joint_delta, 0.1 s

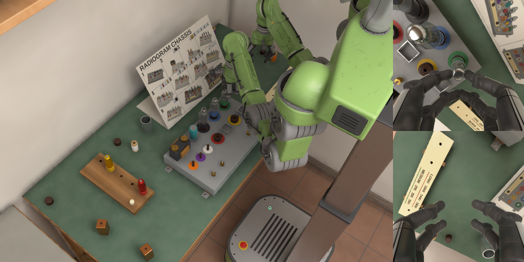R joints 20 -11 53 72 116 153 62, 457 -333 149, 0 0 -100, 83 56 0, 42, tips 18 -29 146, 18 29 147, -18 29 146, -18 -29 147. L joints -39 1 59 45 132 132 -49, 449 -102 145, 1 -1 -100, 76 -64 1, 16, tips 18 15 145, 18 -16 145, -18 -3 143, -18 6 144. Torso joints 826. Base. Camera -86 834 1341, 35 -47 -81, -79 -61 1

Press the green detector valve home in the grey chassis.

R500498503500498502498499t500500500i500501500m500500500r500501500 L504497507498499510490485t500468481i500545470m500538468r500461469 B500500500
